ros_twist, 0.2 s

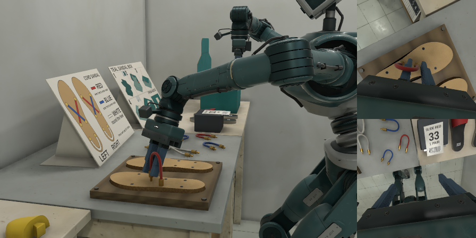R 315 -159 260, 0 0 -100, 0 -100 0, 110. L 494 427 61, 25 29 -92, 75 -66 0, 23. Base. Camera 251 1234 375, 20 -96 -21, -98 -21 0

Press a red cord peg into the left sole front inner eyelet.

right_twist: {linear: {x: 0.000, y: 0.000, z: 0.000}, angular: {x: 0.00, y: 0.00, z: 0.00}}
right_gripper: {position: 0.110}
left_twist: {linear: {x: 0.000, y: 0.000, z: 0.000}, angular: {x: 0.00, y: 0.00, z: 0.00}}
left_gripper: {position: 0.000}
cmd_vel: {linear: {x: 0.000, y: 0.000}, angular: {z: 0.00}}
